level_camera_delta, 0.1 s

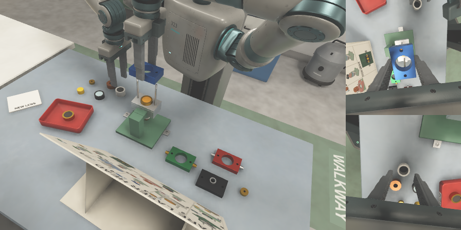R -163 567 705, 0 100 0, -44 0 -90, 56. L -42 397 546, 0 100 0, 44 0 90, 55. Camera 1495, 7 73 68, 100 -9 0

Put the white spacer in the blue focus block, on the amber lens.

R500503500 L501503500500500500490
